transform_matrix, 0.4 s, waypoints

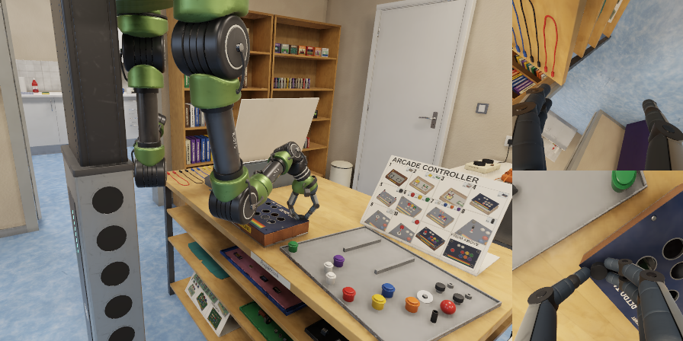R 527 -58 875, -2 0 -100, -85 52 1, 20, tips 0 -18 144, 12 18 146, -12 19 146. L 165 595 941, 16 53 -83, -85 -36 -39, 126, tips 0 75 145, 12 -74 147, -12 -74 147. Base. Camera -236 -837 1366, 55 78 -29, 82 -57 4
right matrix: -0.519 -0.855 -0.016 0.527 -0.855 0.519 -0.001 -0.058 0.009 0.013 -1.000 0.875; gripper: 0.020; thumb: 0.000 -0.018 0.144; index: 0.012 0.018 0.146; middle: -0.012 0.019 0.146
left matrix: 0.502 -0.850 0.161 0.165 -0.772 -0.355 0.527 0.595 -0.391 -0.389 -0.834 0.941; gripper: 0.126; thumb: 0.000 0.075 0.145; index: 0.012 -0.074 0.147; middle: -0.012 -0.074 0.147
base: 0.000 0.000 0.000

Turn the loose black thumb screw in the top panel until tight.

right matrix: 0.141 -0.990 0.001 0.528 -0.990 -0.141 0.001 -0.058 0.000 -0.001 -1.000 0.875; gripper: 0.017; thumb: 0.000 -0.018 0.145; index: 0.012 0.016 0.147; middle: -0.012 0.016 0.146
left matrix: 0.501 -0.850 0.161 0.166 -0.771 -0.355 0.528 0.595 -0.392 -0.389 -0.834 0.941
